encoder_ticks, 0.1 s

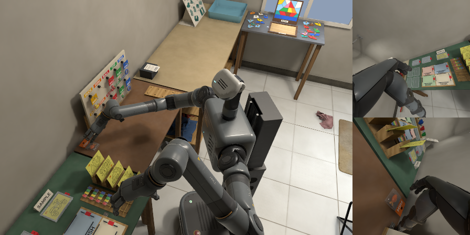R joints 33 41 -21 81 52 -52 -50, 729 -316 889, 45 -29 -85, 54 84 0, 88, tips 16 -5 124, 28 99 125, 6 99 125, -17 99 121. L joints 57 98 -4 105 99 -103 30, 467 387 1355, 0 0 -100, -100 0 0, 96, tips 17 13 122, 29 -106 123, 6 -107 125, -18 -107 121. Torso joints 651. Base. Camera 414 777 2098, -11 -69 -71, -99 15 1
2420,2518,1809,2968,2637,1453,1480,88,16,-5,124,28,99,125,6,99,125,-17,99,121,2699,3161,2002,3247,3169,881,2395,96,17,13,122,29,-106,123,6,-107,125,-18,-107,121,651,0,0,2048

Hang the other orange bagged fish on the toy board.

2552,2475,1788,2748,2766,1438,1333,88,16,-6,124,28,99,125,6,99,125,-17,99,121,2694,3165,2006,3248,3173,883,2395,96,17,13,122,29,-106,123,6,-107,125,-18,-107,121,652,0,0,2048
